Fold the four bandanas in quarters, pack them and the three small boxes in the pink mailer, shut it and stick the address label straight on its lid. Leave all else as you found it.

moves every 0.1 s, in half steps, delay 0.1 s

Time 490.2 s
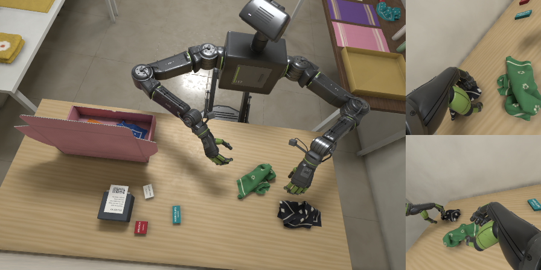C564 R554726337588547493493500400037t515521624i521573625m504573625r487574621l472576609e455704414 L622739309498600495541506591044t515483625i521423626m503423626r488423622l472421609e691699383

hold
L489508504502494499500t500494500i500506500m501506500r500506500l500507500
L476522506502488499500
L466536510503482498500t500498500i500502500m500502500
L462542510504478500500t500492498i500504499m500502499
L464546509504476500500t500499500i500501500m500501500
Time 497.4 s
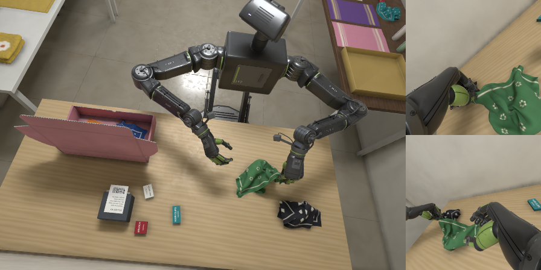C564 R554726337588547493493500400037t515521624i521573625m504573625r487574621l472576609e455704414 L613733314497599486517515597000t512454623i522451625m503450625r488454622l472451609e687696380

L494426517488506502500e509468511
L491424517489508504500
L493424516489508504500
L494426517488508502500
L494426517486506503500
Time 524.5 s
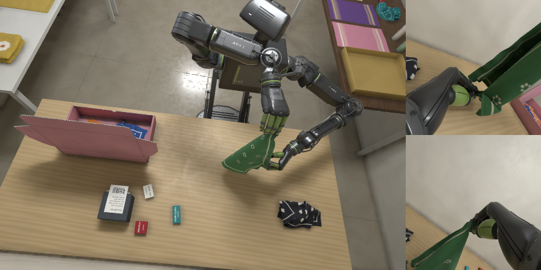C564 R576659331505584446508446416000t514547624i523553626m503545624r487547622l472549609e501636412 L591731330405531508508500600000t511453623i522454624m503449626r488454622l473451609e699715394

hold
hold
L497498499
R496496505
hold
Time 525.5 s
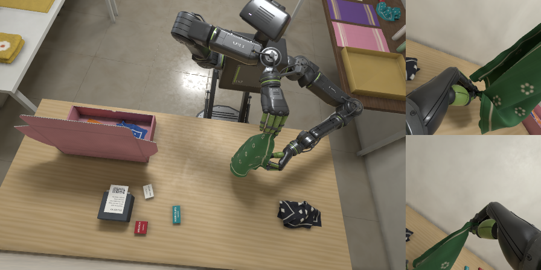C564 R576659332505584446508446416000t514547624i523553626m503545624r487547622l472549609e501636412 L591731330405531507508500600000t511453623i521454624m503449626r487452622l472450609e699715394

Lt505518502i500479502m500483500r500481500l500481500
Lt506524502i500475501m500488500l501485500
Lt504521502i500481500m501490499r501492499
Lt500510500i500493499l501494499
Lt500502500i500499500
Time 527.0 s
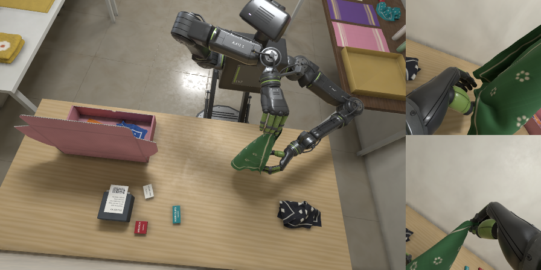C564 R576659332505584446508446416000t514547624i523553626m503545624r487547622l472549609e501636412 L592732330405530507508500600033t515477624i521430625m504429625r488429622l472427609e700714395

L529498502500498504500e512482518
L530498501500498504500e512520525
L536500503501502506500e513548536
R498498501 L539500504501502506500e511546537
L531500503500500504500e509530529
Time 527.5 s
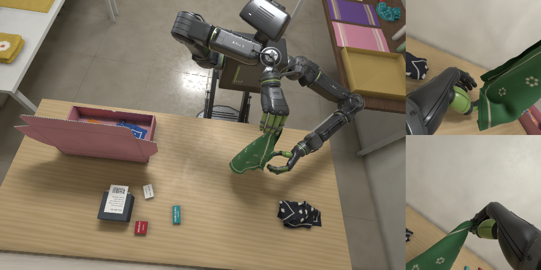C564 R576659332505584446508446416000t514547624i523553626m503545624r487547622l472549609e501636412 L603732330404526507507499600033t515477624i521430625m504429625r488429622l472427609e704718403

L517498502499500503500e505516518
L505496502
L499496503
hold
hold
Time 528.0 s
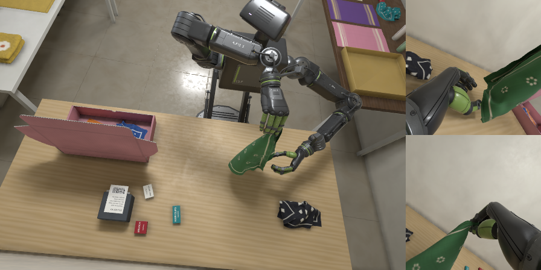C564 R576659331505584446508446416000t514547624i523553626m503545624r487547622l472549609e501636412 L606732330403525507507499600033t515477624i521430625m504429625r488429622l472427609e705719406

hold
hold
hold
hold
hold
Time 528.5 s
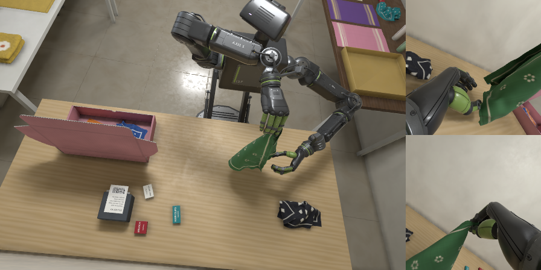C564 R576659331505584446508446416000t514547624i523553626m503545624r487547622l472549609e501636412 L606732330403525507507499600033t515477624i521430625m504429625r488429622l472427609e705719406

hold
hold
hold
hold
hold
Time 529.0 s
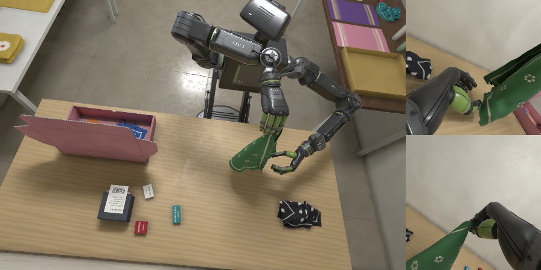C564 R576659331505584446508446416000t514547624i523553626m503545624r487547622l472549609e501636412 L606732330403525507507499600033t515477624i521430625m504429625r488429622l472427609e705719406

hold
hold
hold
hold
R497498502500492500500
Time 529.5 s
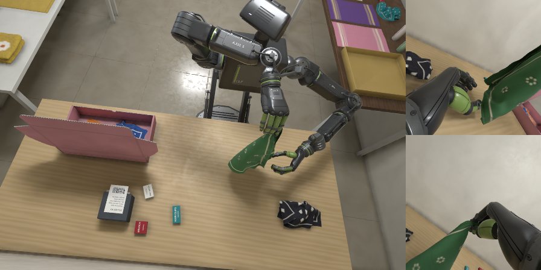C564 R576659331505584446508446416000t514547624i523553626m503545624r487547622l472549609e501636412 L606732330403525507507499600033t515477624i521430625m504429625r488429622l472427609e705719406

R495498503500484500500
R492498502499478498500
R494498501499474498500
R494498501500470500500
R495498503500470500500e465526494
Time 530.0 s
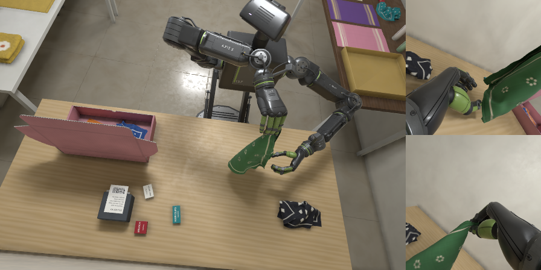C564 R575659332517584448526446420000t514547624i523553626m503545624r487547622l472549609e491642410 L606732330403525507507499600033t515477624i521430625m504429625r488429622l472427609e705719406

R494500501500470500500
R494500501500470500500
R494498501500470500500
R494498501500470500500 L498498501
R494498501500472500500
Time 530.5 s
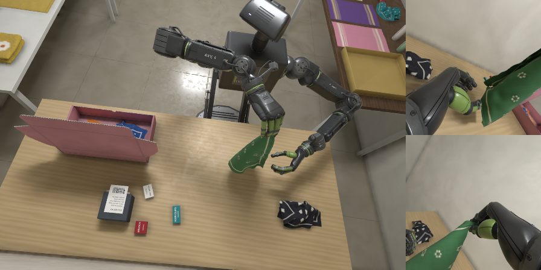C564 R575659332531584455547446431000t513547624i523552626m503545624r487547622l472549609e483650407 L606732330403525507507499600033t515477624i521430625m504429625r488429622l472427609e705720406

R494498501500472500500
R496498500500470500500
R495498498500470500500
R496500500500470500500
R496500500500470500500
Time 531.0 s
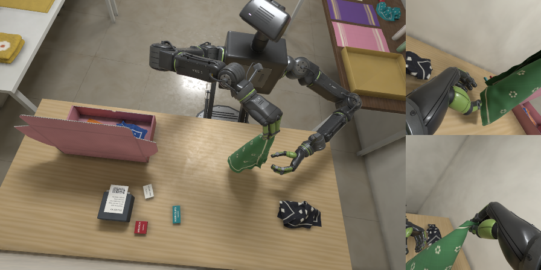C564 R575659331542584465565446447000t513547624i523552626m503545624r487547622l472549609e480661399 L606732330403525507507499600033t515477624i521430625m504429625r488429622l472427609e705720406

R497498499500470500500
R498500501500470500500
R498500501500470500500e512526473
R496498500500470500500
R497498502500470500500
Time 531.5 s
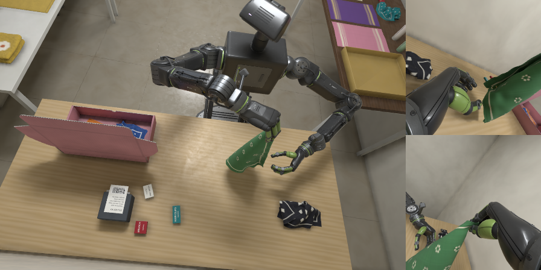C564 R574659331550584478577445467000t513547624i523552626m503545624r487547622l472549609e482670391 L606732330403525507507499600033t515477624i521430625m504429625r488429622l472427609e705719406

R498500501500470500500
R497498499500470500500
R498498501500472500500
R499498503500478500500
R499500503500484500500
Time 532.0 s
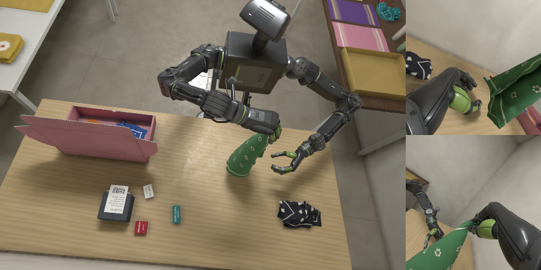C564 R574659331554584492583445488000t513547624i523552626m503545624r487547622l472549609e490674384 L606732330403525507507499600033t515477624i521430625m504429625r488429622l472427609e705719406

R497498502
hold
hold
hold
hold
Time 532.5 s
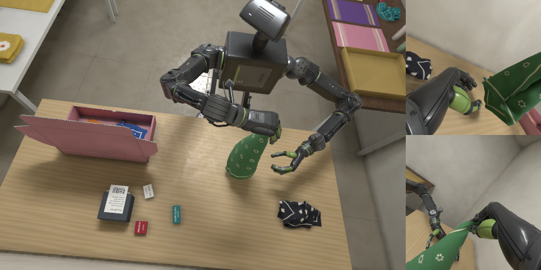C564 R574659331555584494583445491000t513547624i523552626m503545624r487547622l472549609e491675383 L606732330403525507507499600033t515477624i521430625m504429625r488429622l472427609e705719406

hold
hold
hold
hold
hold
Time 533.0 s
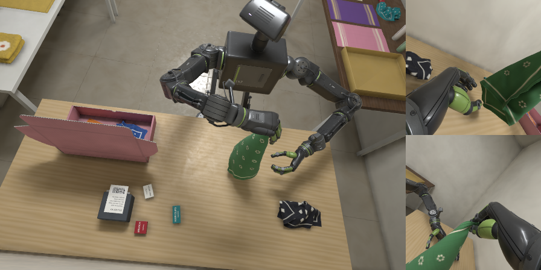C564 R574659331554584494583445491000t513547624i523552626m503545624r487547622l472549609e491675383 L606732330403525507507499600033t515477624i521430625m504429625r488429622l472427609e705719406

hold
hold
hold
hold
hold
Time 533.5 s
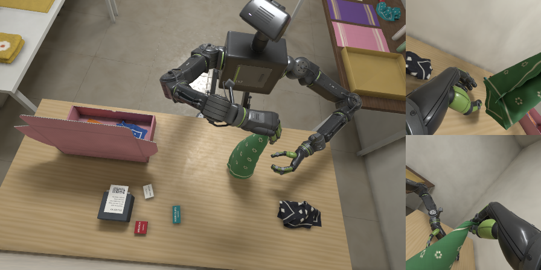C564 R574659331554584494583445491000t513547624i523552626m503545624r487547622l472549609e491675383 L606732330403525507507499600033t515477624i521430625m504429625r488429622l472427609e705719406

hold
hold
hold
hold
hold
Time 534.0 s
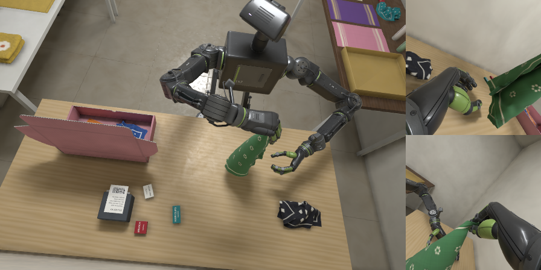C564 R574659331554584494583445491000t513547624i523552626m503545624r487547622l472549609e491675383 L606732330403525507507499600033t515477624i521430625m504429625r488429622l472427609e705719406

hold
hold
hold
hold
hold
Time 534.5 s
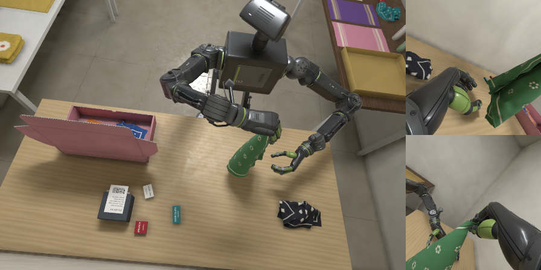C564 R574659331554584494583445491000t513547624i523552626m503545624r487547622l472549609e491675383 L606732330403525507507499600033t515477624i521430625m504429625r488429622l472427609e705719406

hold
hold
hold
hold
hold
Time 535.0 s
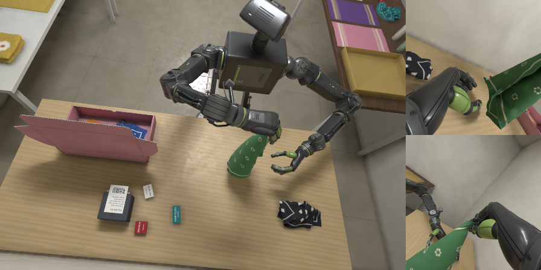C564 R574659331554584494583445491000t513547624i523552626m503545624r487547622l472549609e491675383 L606732330403525507507499600033t515477624i521430625m504429625r488429622l472427609e705719406

hold
hold
hold
hold
hold
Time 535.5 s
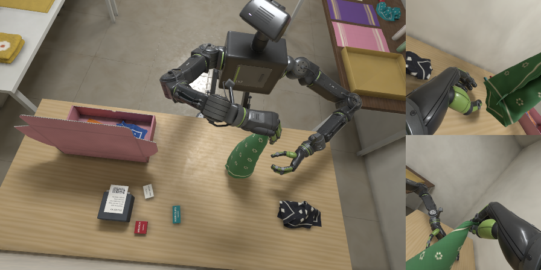C564 R574659331554584494583445491000t513547624i523552626m503545624r487547622l472549609e491675383 L606732330403525507507499600033t515477624i521430625m504429625r488429622l472427609e705719406

hold
hold
hold
hold
hold
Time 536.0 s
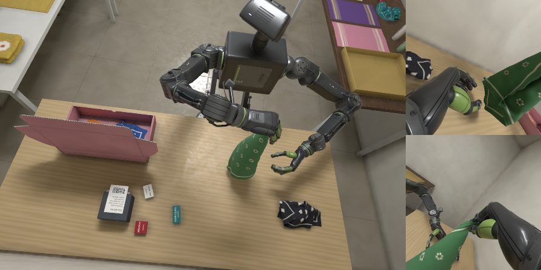C564 R574659331554584494583445491000t513547624i523552626m503545624r487547622l472549609e491675383 L606732330403525507507499600033t515477624i521430625m504429625r488429622l472427609e705719406

hold
hold
hold
hold
R499498503495504503500
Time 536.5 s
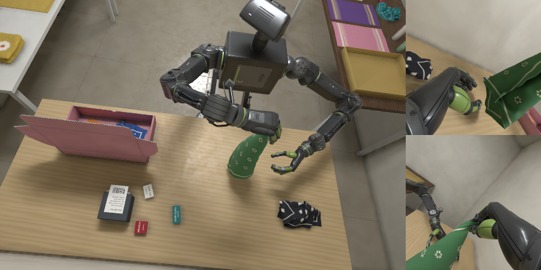C564 R574659331554584494583445491000t513547624i523552626m503545624r487547622l472549609e491675383 L606732330403525507507499600033t515477624i521430625m504429625r488429622l472427609e705719406

R499496503490508508500
R498494505485512510500
R498496505482516512500
R498496505481518515500e485476522
R498496505479516516500
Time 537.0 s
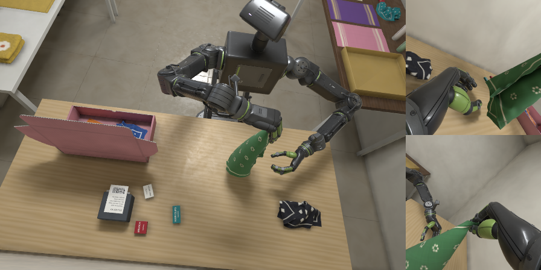C564 R574659331543587476587453487000t513547624i523552626m503545625r487547622l472549609e488670387 L606732330403525507507499600033t515477624i521430625m504429625r488429622l472427609e705720406

R500496504478516514500
R500496504480516513500e489472525
R498498505480518513500
R498498505481518515500
R500498504481516515500
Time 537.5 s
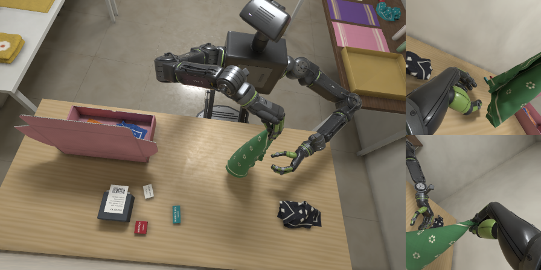C564 R574659331527585456591462482000t513547624i523552626m503545625r487547622l472549609e485664392 L606732330403525507507499600033t515477624i521430625m504429625r488429622l472427609e705720406

R500496504478516514500
R500498504478518514500
R500498504480518513500
R500498504481516515500
R500498504481516515500
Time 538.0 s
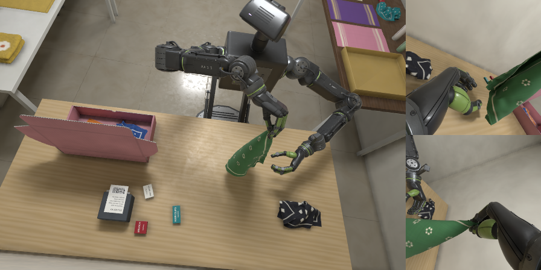C564 R573659330505577436592471473000t513548624i523553626m503545625r487547622l472549609e486655399 L606732330403525507507499600033t515477624i521430625m504429625r488429622l472427609e705720406

R502498503478518514500e513468523
R502498503478518514500
R502498503481516515500
R502500503481516515500
R500502504479518516500
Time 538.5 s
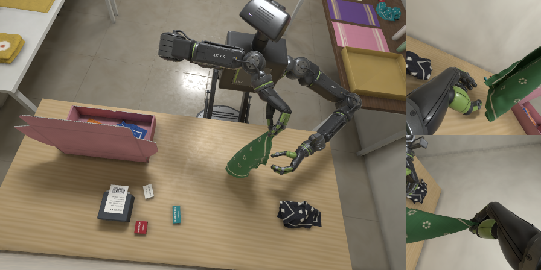C564 R573659330484562423590478463000t513548624i523553626m503545625r487547622l472549609e490648404 L606732330403525507507499600033t515477624i521430625m504429625r488429622l472427609e705720406

R499500503478518514500
R501498502480516513500e527474512
R501500502481516515500
R500500504483514511500
R499500503488510507500
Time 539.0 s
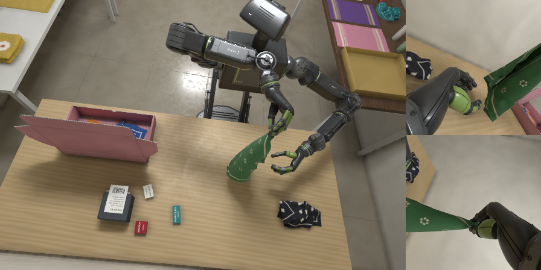C564 R573659329466545418587482454000t513548624i523553626m503545625r487547622l472549609e496642406 L606732330403525507507499600033t515477624i521430625m504429625r488429622l472427609e705720406

hold
hold
hold
hold
hold
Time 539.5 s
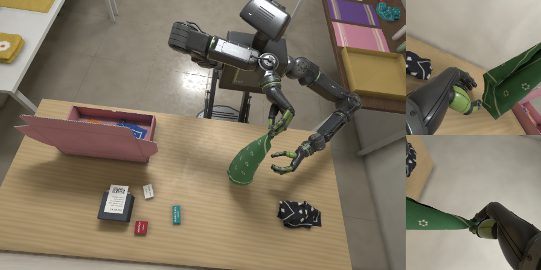C564 R573659329462542417586482452000t513548624i523553626m503545625r487547622l472549609e498641406 L606732330403525507507499600033t515477624i521430625m504429625r488429622l472427609e705720406

hold
hold
hold
hold
hold
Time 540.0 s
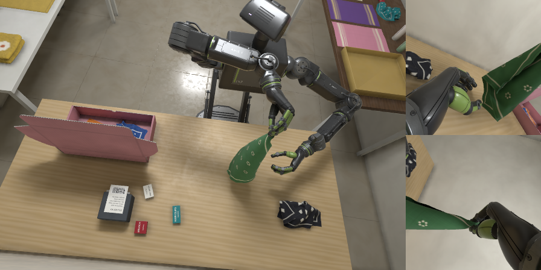C564 R573659329462542417586482452000t513548624i523553626m503545625r487547622l472549609e498641406 L606732330403525507507499600033t515477624i521430625m504429625r488429622l472427609e705720406

hold
hold
hold
hold
hold
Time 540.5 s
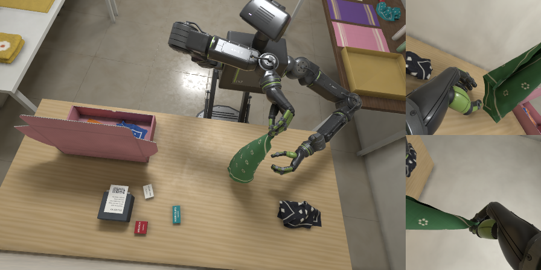C564 R573659329462542417586482452000t513548624i523553626m503545625r487547622l472549609e498641406 L606732330403525507507499600033t515477624i521430625m504429625r488429622l472427609e705720406

hold
hold
hold
hold
hold
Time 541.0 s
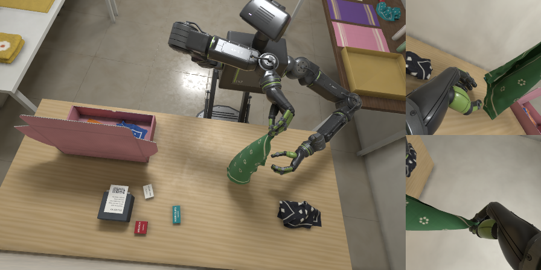C564 R573659329462542417586482452000t513548624i523553626m503545625r487547622l472549609e498641406 L606732330403525507507499600033t515477624i521430625m504429625r488429622l472427609e705720406

hold
L497498506500494500500
L495496512498490501500
R497496504 L489490517497492502500e509442495
L493492516498492501500e507432492
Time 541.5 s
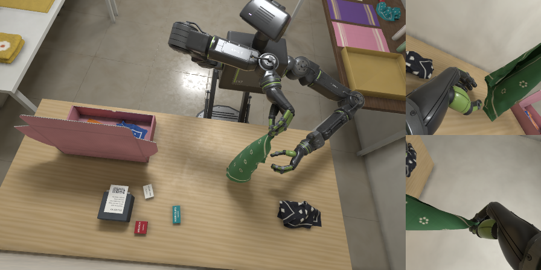C564 R573659329462542417586482452000t513548624i523553626m503545625r487547622l472549609e498641406 L605732332403523502503501600033t515477624i521430625m504429625r488429622l472427609e706712405

L502496508502488499500e503438494
L504500507502488499500e503454496
L502500508500490500500
L499498514500486500500
R497498504 L497496520500480500500
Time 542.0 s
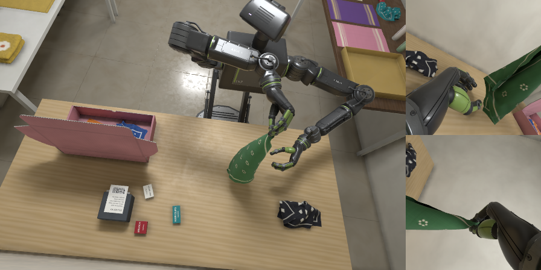C564 R573659329462542417586482452000t513548624i523553626m503545625r487547622l472549609e498641406 L605731333403523491491500600033t515477624i521430625m504429625r488429622l472427609e707700405

L494494522500476500500
L495496524500474500500
L495496524498474501500
L494494522498474501500
L495494519501478502500
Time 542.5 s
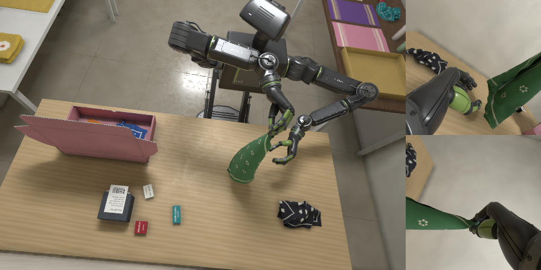C564 R573659329462542417586482452000t513548624i523553626m503545625r487547622l472549609e498641406 L605730338408522467467500594033t515477624i521430625m504429625r488429622l472427609e705695402

L494496515501486502500
L496496509498492501500
hold
hold
L497498504500500500500
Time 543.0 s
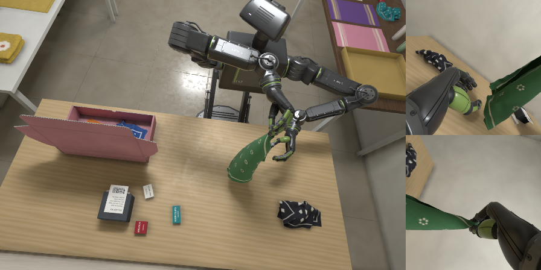C564 R573659329462542417586482452000t513548624i523553626m503545625r487547622l472549609e498641406 L604730340410521461460500592033t515477624i521430625m504429625r488429622l472427609e704695400

hold
hold
hold
hold
hold
hold
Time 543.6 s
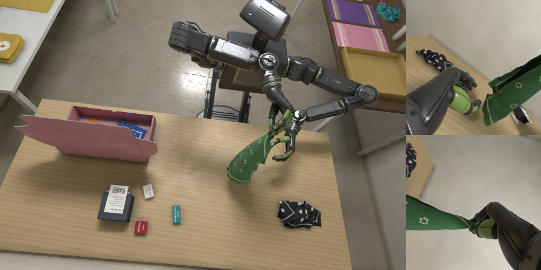C564 R573659329462542417586482452000t513548624i523553626m503545625r487547622l472549609e498641406 L604730340410521461460500592033t515477624i521430625m504429625r488429622l472427609e704696400

hold
hold
hold
hold
hold
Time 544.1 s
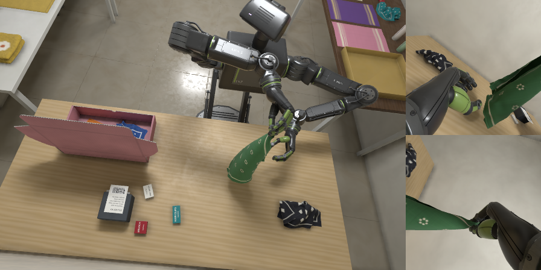C564 R573659329462542417586482452000t513548624i523553626m503545625r487547622l472549609e498641406 L604730340410521461460500592033t515477624i521430625m504429625r488429622l472427609e704696400

hold
hold
hold
hold
hold
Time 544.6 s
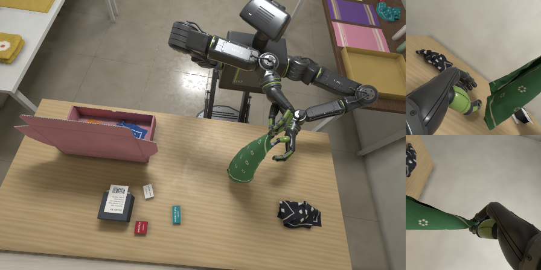C564 R573659329462542417586482452000t513548624i523553626m503545625r487547622l472549609e498641406 L604730340410521461460500592033t515477624i521430625m504429625r488429622l472427609e704696400

L497496499
L499492494500504500500
L499488489500510500500
L499482482499516503500
L500478475499520503500
L502478474499522503500
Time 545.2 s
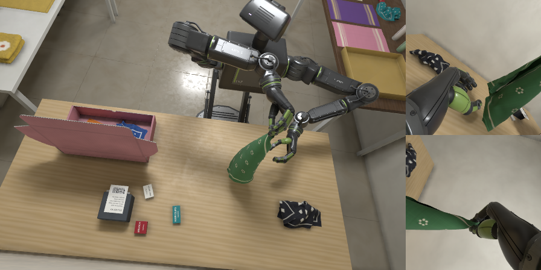C564 R573659329462542417586482452000t513548624i523553626m503545625r487547622l472549609e498641406 L604727337407520469468500595033t515477624i521430625m504429625r488429622l472427609e705695403

L500478475499520503500
L499484482499516503500
L498488488498510501500
L500492496500504500500
L498494501500502500500
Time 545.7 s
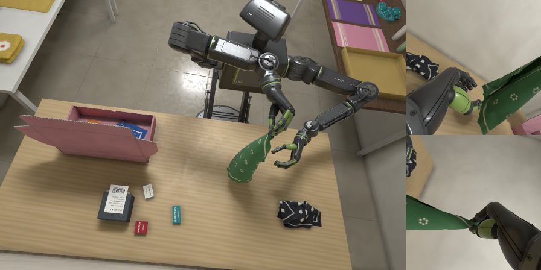C564 R573659329462542417586482452000t513548624i523553626m503545625r487547622l472549609e498641406 L604723331403518483483500598033t515477624i521430625m504429625r488429622l472427609e706696404

hold
hold
hold
hold
hold
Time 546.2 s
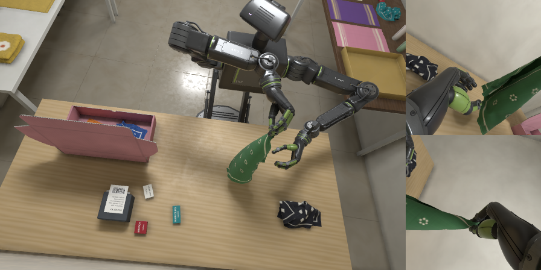C564 R573659329462542417586482452000t513548624i523553626m503545625r487547622l472549609e498641406 L605723331403518483483500599033t515477624i521430625m504429625r488429622l472427609e706696404

hold
hold
hold
hold
hold
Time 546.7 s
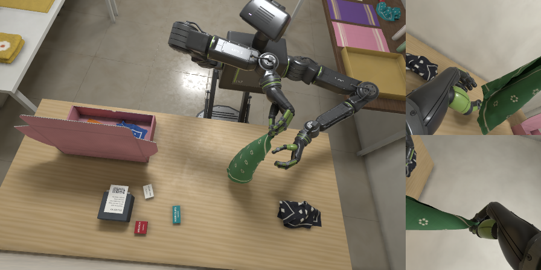C564 R573659329462542417586482452000t513548624i523553626m503545625r487547622l472549609e498641406 L604723331403518483483500599033t515477624i521430625m504429625r488429622l472427609e706696404

hold
hold
hold
hold
hold
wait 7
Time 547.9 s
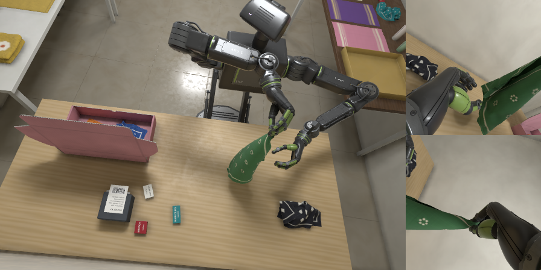C564 R573659329462542417586482452000t513548624i523553626m503545625r487547622l472549609e498641406 L604723331403518483483500599033t515477624i521430625m504429625r488429622l472427609e706696404

hold
hold
hold
hold
hold
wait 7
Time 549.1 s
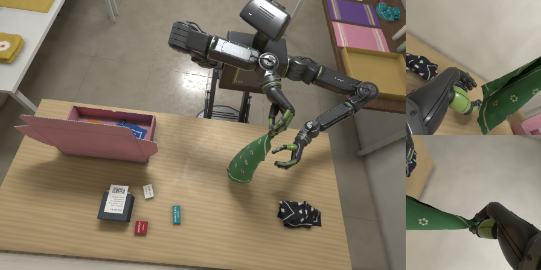C564 R573659329462542417586482452000t513548624i523553626m503545625r487547622l472549609e498641406 L604723331403518483483500599033t515477624i521430625m504429625r488429622l472427609e706696404

hold
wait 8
L489498501
L479498500500502500500e486488478
L469496497e481484470
L463494495500502500500
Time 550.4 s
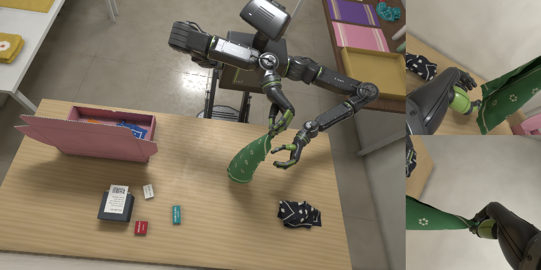C564 R573659329462542417586482452000t513548624i523553626m503545625r487547622l472549609e498641406 L602723331403518484484500599033t515477624i521430625m504429625r488429622l472427609e704694400

L461496496500504500500
L462496498
L470496499
L478496498499502498500
L488496500
